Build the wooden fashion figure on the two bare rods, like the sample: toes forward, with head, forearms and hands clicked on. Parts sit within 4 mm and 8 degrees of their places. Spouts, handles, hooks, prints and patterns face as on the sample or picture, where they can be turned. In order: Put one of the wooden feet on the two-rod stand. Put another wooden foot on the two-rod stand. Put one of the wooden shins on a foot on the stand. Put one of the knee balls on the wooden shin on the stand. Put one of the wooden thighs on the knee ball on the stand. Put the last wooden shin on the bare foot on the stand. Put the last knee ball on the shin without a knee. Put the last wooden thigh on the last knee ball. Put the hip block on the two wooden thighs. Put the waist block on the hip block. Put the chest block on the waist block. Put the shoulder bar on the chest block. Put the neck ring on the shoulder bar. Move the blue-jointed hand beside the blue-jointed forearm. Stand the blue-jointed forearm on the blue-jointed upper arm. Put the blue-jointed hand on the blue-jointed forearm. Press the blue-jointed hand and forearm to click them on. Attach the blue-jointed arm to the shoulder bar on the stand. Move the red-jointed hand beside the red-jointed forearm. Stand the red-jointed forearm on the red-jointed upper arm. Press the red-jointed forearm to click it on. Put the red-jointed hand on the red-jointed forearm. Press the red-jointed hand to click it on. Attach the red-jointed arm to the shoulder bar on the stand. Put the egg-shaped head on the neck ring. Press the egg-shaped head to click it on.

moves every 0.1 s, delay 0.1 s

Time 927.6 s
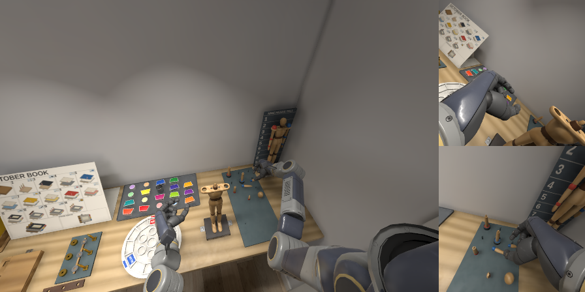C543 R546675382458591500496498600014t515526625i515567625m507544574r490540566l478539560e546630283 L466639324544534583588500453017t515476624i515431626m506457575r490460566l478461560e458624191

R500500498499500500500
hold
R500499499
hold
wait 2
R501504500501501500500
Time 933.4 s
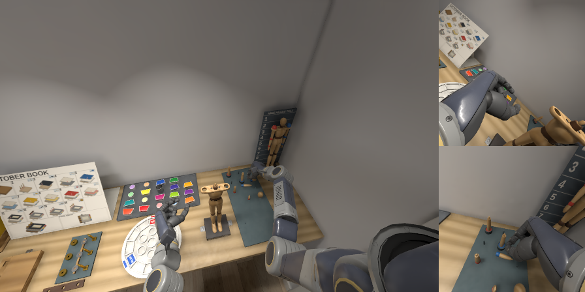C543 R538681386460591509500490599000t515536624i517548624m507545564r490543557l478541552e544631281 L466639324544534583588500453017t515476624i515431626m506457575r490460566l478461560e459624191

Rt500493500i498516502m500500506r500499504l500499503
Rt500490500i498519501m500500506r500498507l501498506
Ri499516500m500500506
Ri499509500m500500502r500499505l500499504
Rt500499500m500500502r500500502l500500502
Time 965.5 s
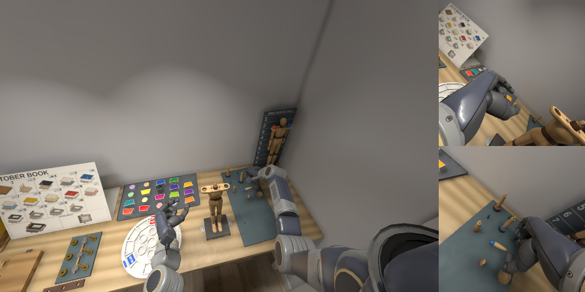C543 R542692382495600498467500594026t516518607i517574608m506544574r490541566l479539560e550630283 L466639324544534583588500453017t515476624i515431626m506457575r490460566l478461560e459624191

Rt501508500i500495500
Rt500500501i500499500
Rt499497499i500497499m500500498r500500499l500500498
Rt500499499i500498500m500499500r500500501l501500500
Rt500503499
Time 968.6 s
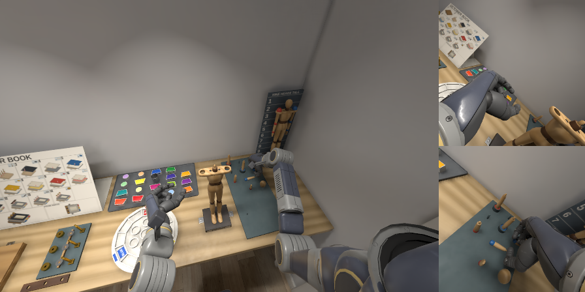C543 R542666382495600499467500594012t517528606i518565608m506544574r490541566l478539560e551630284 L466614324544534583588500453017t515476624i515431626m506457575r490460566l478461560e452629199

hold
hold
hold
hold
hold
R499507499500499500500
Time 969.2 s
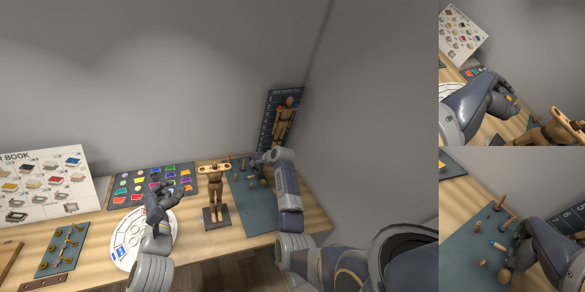C543 R542664382495600498467500594012t517528606i518565608m506544574r490541566l478539560e551630284 L466612324544534583588500453017t515476624i515431626m506457575r490460566l478461560e451630200

R498515500
R498523500500499500500
R497526499500499500500
R498525499
R500520499
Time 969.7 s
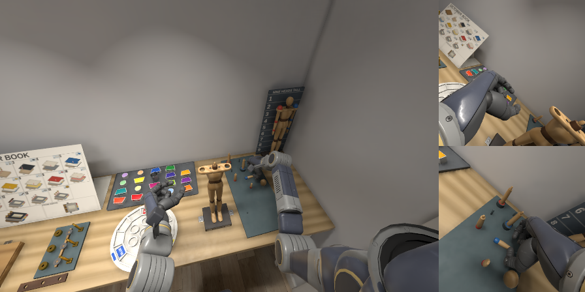C543 R541674383495600498466500594012t517528606i518565608m506544574r490541566l478539560e550630283 L466612324544534583588500453017t515476624i515431626m506457575r490460566l478461560e451630200

R500513499
R500507499
hold
R500500499
hold
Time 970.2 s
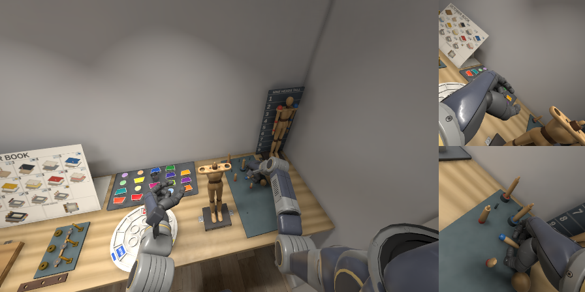C543 R541680383495600498466500594012t517528606i518565607m506544574r490541566l478539560e550630283 L466612324544534583588500453017t515476624i515431626m506457575r490460566l478461560e452630200

hold
Rt500505500i500495500
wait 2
Ri501495500
Rt501501500
Rt501502500i501495500
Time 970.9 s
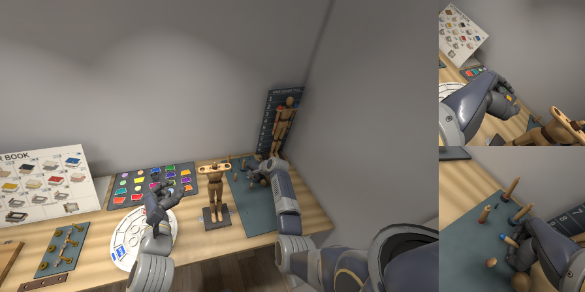C543 R541680383495600498466500594004t517533606i518560608m506544574r490541566l478539560e550630283 L466612324544534583588500453017t515476624i515431626m506457575r490460566l478461560e451630200

Rt500503500i500495500
Rt500499500i500499500
Rt500502498i500498498m500500498r500500498l501500499
Ri501497498m500500497r500500497l501500497
Rt501504498i501496498m500500497
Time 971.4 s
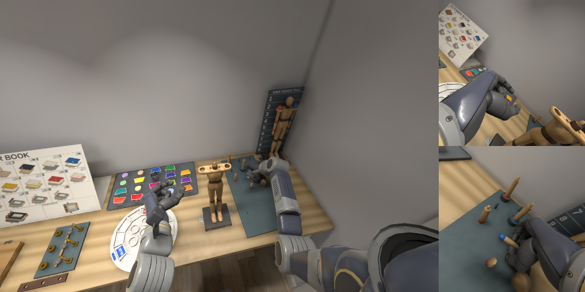C543 R541680383495600498466500594002t517533606i518557607m506544573r490541565l479539559e550630283 L466612324544534583588500453017t515476624i515431626m506457575r490460566l478461560e452630200

Rm500500497r500500497l501500497
Rm500500497r500500497l501500498
R499500499t500503499m500500497l500500498
Rm500500497r500500497l500500498
hold
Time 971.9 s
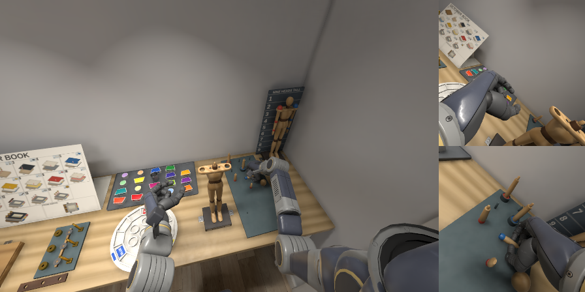C543 R541680383495600498466500594001t518534606i519557607m507544568r490540561l479539555e550630283 L466612324544534583588500453017t515476624i515431626m506457575r490460566l478461560e451630200

R500501499m500500497r500501498l500501498
R500502499
hold
Rm500501499r500501499l500501499
L500500499
hold
R499502499503500501500t500502499
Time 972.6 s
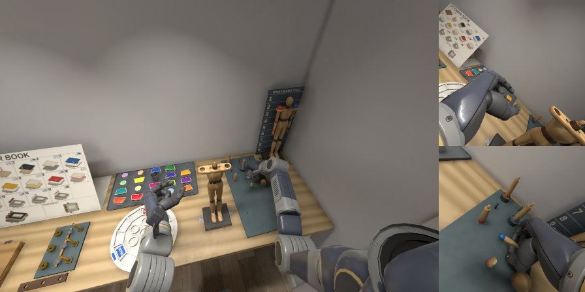C543 R541681383495600498466500594001t518534606i519557607m507545565r490542558l478541552e550630283 L466612324544534583588500453017t515476624i515431626m506457575r490460566l478461560e452630200

R500502498508500503500i500498500m500500501
R500502498508500503500t500501500i500499500m500499502r500500501l501500501
R500502498504500502500m500499503r500500502l501499502
Rt500500501
Ri500497499m500500502r500500502l500499502
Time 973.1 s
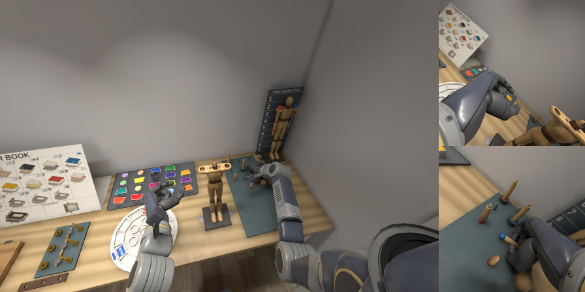C543 R541681383491599507466490594001t517535605i519558608m507544567r490542559l479540554e550632279 L466612324544534583588500453017t515476624i515431626m506457575r490460566l478461560e452630201

hold
Rt501501500i501495498
Rm500500499r499500499l500501499
R500502499t501502500m500501498r499500498l500501498
R500500499m500500497r500501497
R500498499t500502500m500500498r500501498
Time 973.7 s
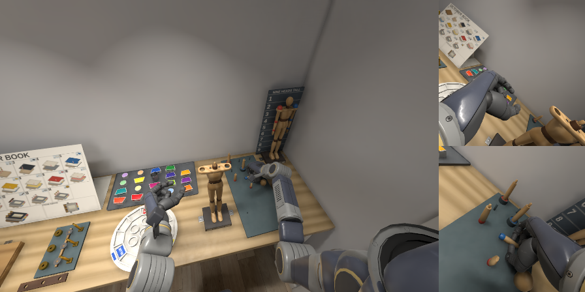C543 R541680383491599507466490594001t518535605i519557608m507544567r490542559l478541554e550632279 L466612324544534583588500453017t515476624i515431626m506457575r490460566l478461560e451630200

R500495499
R500491499501500500500
R500489499
R500489499
R500490499
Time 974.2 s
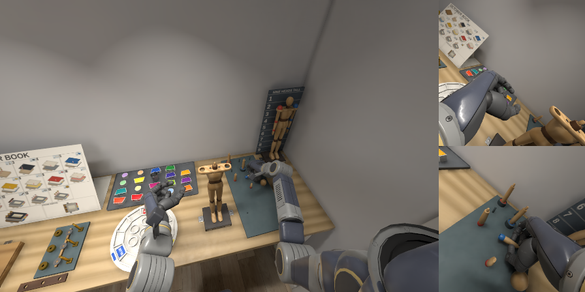C543 R541677383491599508466490593001t517534606i519557608m507544565r490542558l478541553e550632278 L466612324544534583588500453017t515476624i515431626m506457575r490460566l478461560e452630200

R500492500
hold
hold
hold
R501491498
R502481498
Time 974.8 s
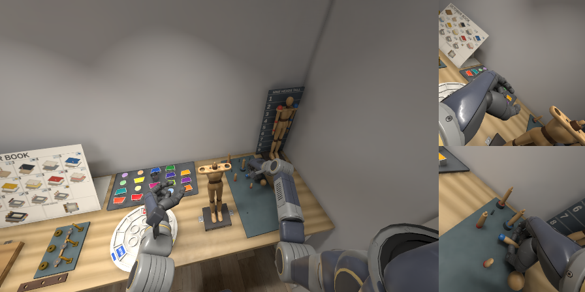C543 R541675383491599508466490593001t517534606i519557608m507544565r490542558l478541553e550632279 L466612324544534583588500453017t515476624i515431626m506457575r490460566l478461560e452630200

R503470497501500499500
R503464496502499497500
R501473495505498492500
R498486495508497488500
R496495495509496486500
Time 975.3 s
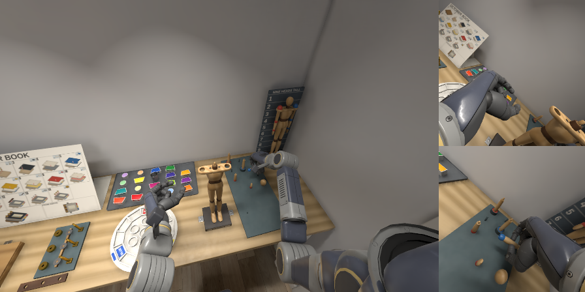C543 R543661382497599512464488592001t517534606i519557608m507544565r490542558l478541553e550632278 L466612324544534583588500453017t515476624i515431626m506457575r490460566l478461560e451630200

R495499496510495486500
R495501496510495486500
R496501496510496485500
R495500496510496485500
R495500496510496486500
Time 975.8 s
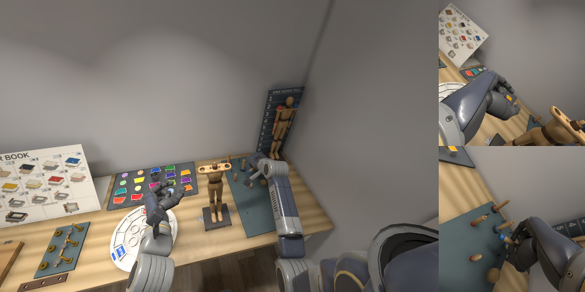C543 R541660381521593530453483586001t517534606i519557608m507544565r490542558l478541553e549635269 L466612324544534583588500453017t515476624i515431626m506457575r490460566l478461560e452630200

R494500496510496486500
R494500496510496486500
R494500496510496486500
R493500496510496486500
R493499496509497488500
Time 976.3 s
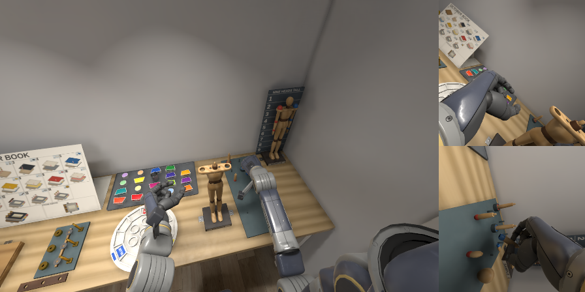C543 R539660380542577549441482579001t517534606i519557608m507544565r490542558l478541553e549636260 L466612324544534583588500453017t515476624i515431626m506457575r490460566l478461560e452630200

R494499496507497490500
R495499497507497491500
R495498499507497490500
R494496501508497488500
R493494503509497487500
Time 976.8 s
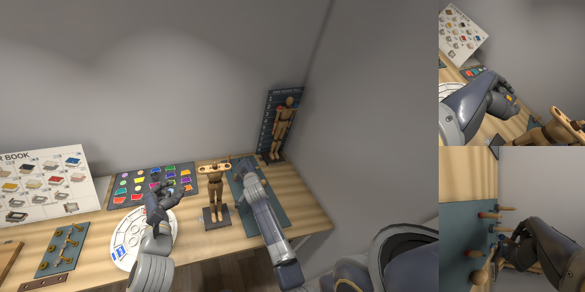C543 R536658379552559562433483572001t517534606i519557608m507544565r490542558l478541553e549636255 L466612324544534583588500453017t515476624i515431626m506457575r490460566l478461560e452630200

R494492506510496486500
R495488510510496486500
R496485514510496486500
R496483518510496486500
R497481521510496485500
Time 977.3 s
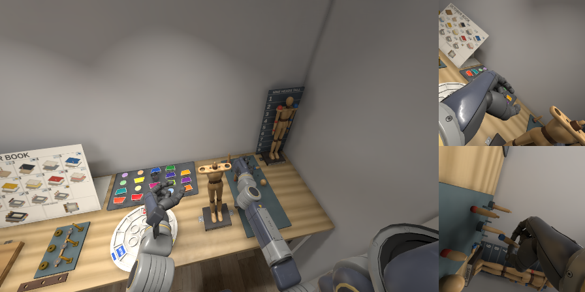C543 R534652384559532574425489565001t517534606i519557608m507544565r490542558l478541553e548636257 L466612324544534583588500453017t515476624i515431626m506457575r490460566l478461560e452630200

R497480523510496486500
R498484520509496488500
R499490515507497490500
R500501508504499494500
R500508502
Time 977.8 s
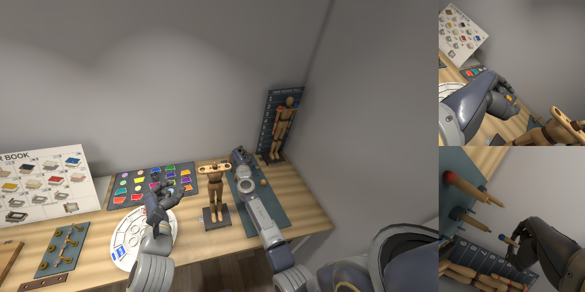C543 R532643396558505581419498559001t517534606i519557608m507544565r490542558l478541553e548635265 L466612324544534583588500453017t515476624i515431626m506457575r490460566l478461560e452630200

R500507499
R500502499
hold
hold
hold
R501501500
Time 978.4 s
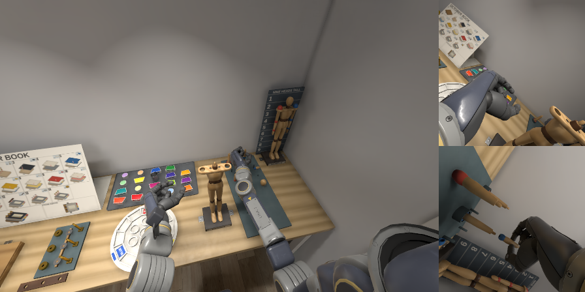C543 R532646397558503581419499559001t517534606i519557608m507544565r490542558l478541553e548635267 L466612324544534583588500453017t515476624i515431626m506457575r490460566l478461560e452630200

R502503502
R502504502
R501503501
hold
hold
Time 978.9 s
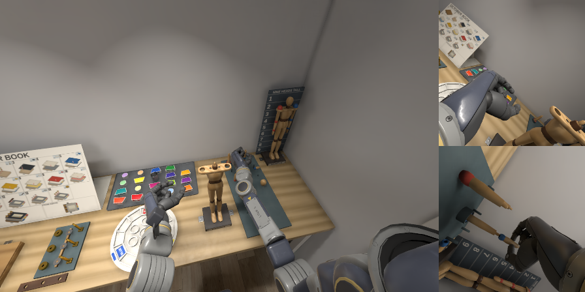C543 R533648398558503581419499559001t517534606i519557608m507544565r490542558l478541553e549635268 L466612324544534583588500453017t515476624i515431626m506457575r490460566l478461560e452630200

hold
R500501499t501503499i500495497m500501499r500500499l500501499
R499502499
R500502499
R500502499
R500503499
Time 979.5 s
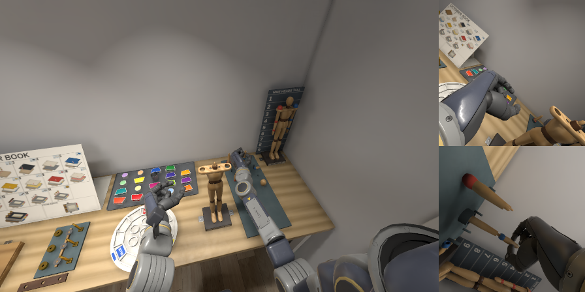C543 R533649398558503581419499559002t518534606i519556607m507545564r490542557l478542552e549635268 L466612324544534583588500453017t515476624i515431626m506457575r490460566l478461560e452630200

R500503499
R500502499
R500502499
hold
hold
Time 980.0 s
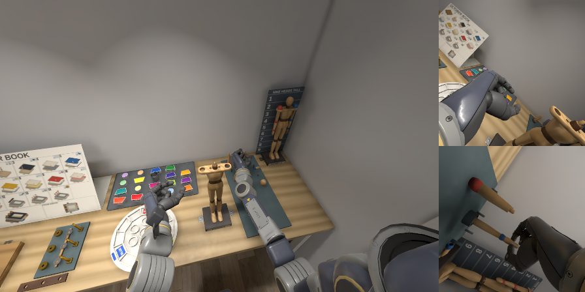C543 R533651398559503581419499559002t518534606i519556607m507545564r490542557l478542552e549635268 L466612324544534583588500453017t515476624i515431626m506457575r490460566l478461560e452630200

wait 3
Rt500501500i500498499
Rt501500500i500499500
Rt500498500i500502500
Rt500497500i499503500
Rt500495501i500504499
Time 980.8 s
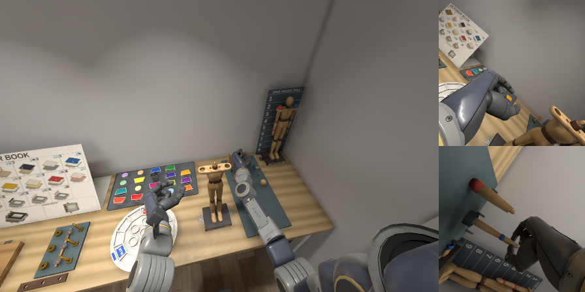C543 R533651398558504581419499559004t518533607i518558608m507545564r490542557l478542552e549635269 L466612324544534583588500453017t515476624i515431626m506457575r490460566l478461560e452630200

Rt500493500i499508500m500499502r500500502l500500501
Rt500496500m500499505l501498503
Rm500500506r500498506l500499503
Rt500501500m500500506l501498505
Rm500500505r500499504
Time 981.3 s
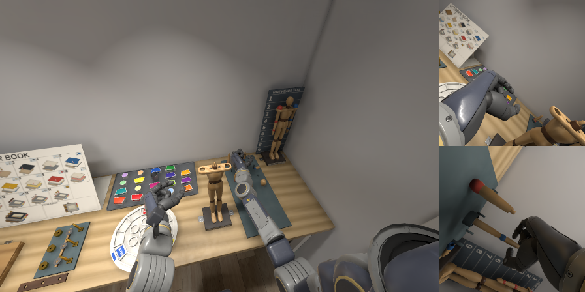C543 R533651398558503581419499559014t517527607i517566608m507544569r490541561l478540555e549635268 L466612324544534583588500453017t515476624i515431626m506457575r490460566l478461560e452630200

R498498495r500500502
R494496489r500500502l500500502
R494496485499500502500m500500501r500500502
R499497485496502506500
R505499487493504510500
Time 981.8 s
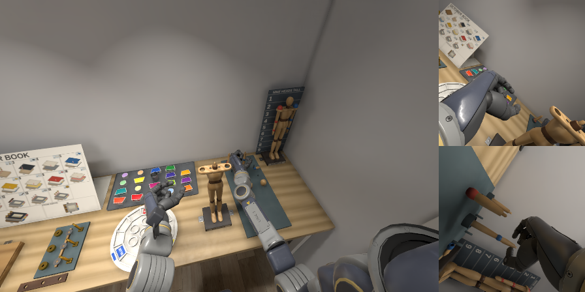C543 R531650393559506581419497559013t518527607i517566608m507544574r490540565l478539559e549635265 L466612324544534583588500453017t515476624i515431626m506457575r490460566l478461560e452630200

R510502489491505512500
R512504491490505513500
R513504491490505514500
R513504491491505514500
R513504491490504514500
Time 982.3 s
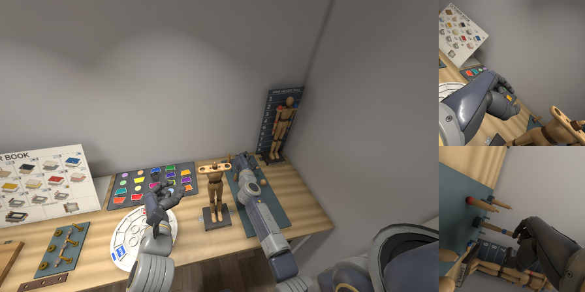C543 R537652388561534572426490567013t518527607i517566608m507544574r490541566l478539559e548636260 L466612324544534583588500453017t515476624i515431626m506457575r490460566l478461560e452630200

R513505491490504514500
R513505492490505514500
R513505492490505514500
R513503492490505515500
R512504494490505515500
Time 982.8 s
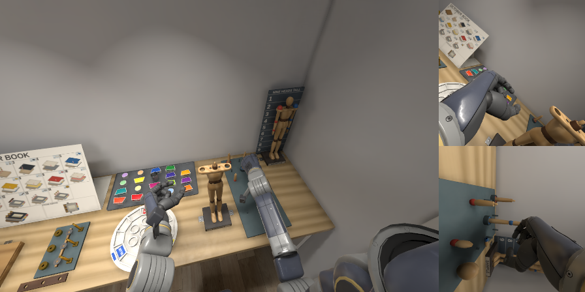C543 R544657383554561558436485575013t518527607i517566608m507544574r490541566l478539559e549636259 L466612324544534583588500453017t515476624i515431626m506457575r490460566l478461560e452630200

R510504499490505514500
R508504504490505514500
R506504509491505514500
R504505512491505514500
R504505513490504514500
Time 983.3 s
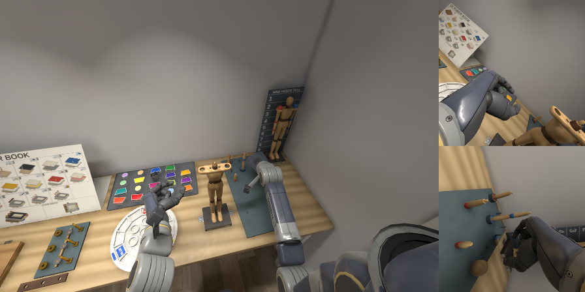C543 R548660384539583540448484584013t518527607i517566608m507544574r490541566l478539559e549635266 L466612324544534583588500453017t515476624i515431626m506457575r490460566l478461560e452630200

R505504512490504514500
R505504512490505514500
R504505512491505514500
R504505513491505513500
R505505513490505513500
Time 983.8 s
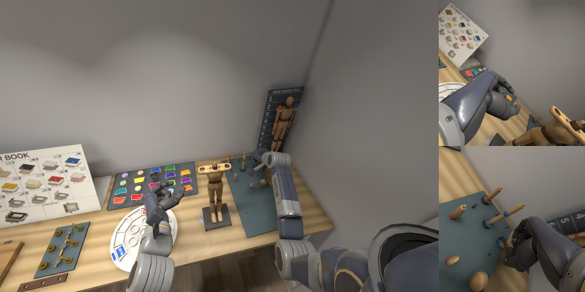C543 R549664391517596521459488590013t518527607i517566608m507544574r490541566l478539559e550631280 L466612324544534583588500453017t515476624i515431626m506457575r490460566l478461560e452630200

R505504513490505514500
R505507511492504513500
R504513509493503511500
R502516506495503508500
R501516502
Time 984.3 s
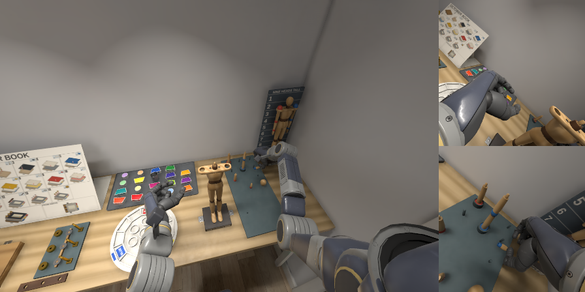C543 R551669397495600504468495595013t518527607i517566608m507544574r490541566l478539559e553624294 L466612324544534583588500453017t515476624i515431626m506457575r490460566l478461560e451630200

R500512499
hold
R499500499
hold
hold
R500499499
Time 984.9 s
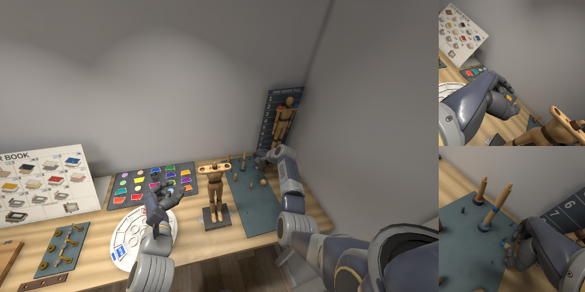C543 R551674397494600503469495595013t518527607i517566608m507544574r490541566l478539559e553623295 L466612324544534583588500453017t515476624i515431626m506457575r490460566l478461560e451630200

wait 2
R500503499500498500500
R501507500500496499500
R501511500501496499500
R500514500501497499500
R500512499500498499500
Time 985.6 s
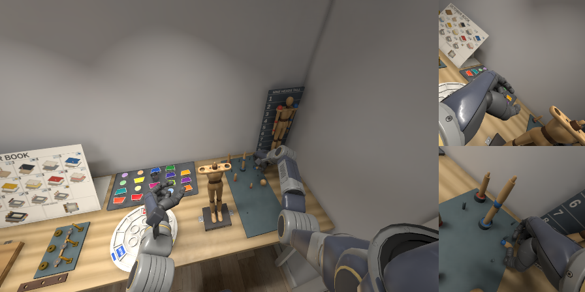C543 R551677398494600503465495594013t518527607i517566608m507544574r490541566l478539559e554622296 L466612324544534583588500453017t515476624i515431626m506457575r490460566l478461560e451630200

R500507499500499500500
hold
hold
hold
Rt500504500i501496500
Rt500505500i501495500
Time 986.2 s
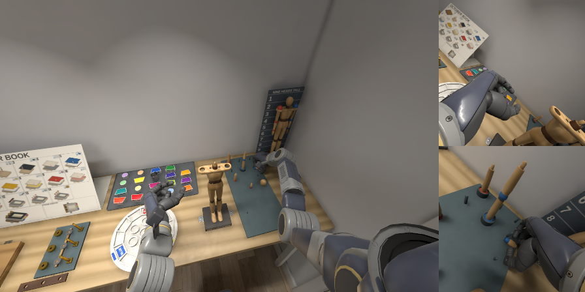C543 R551680398495600503464495593013t518528606i517566608m507544574r490541566l478539559e554622297 L466612324544534583588500453017t515476624i515431626m506457575r490460566l478461560e452630200

hold
Ri500495500
R499501499i500495500
Rt500502500i500495500
Rt500503500i501495500
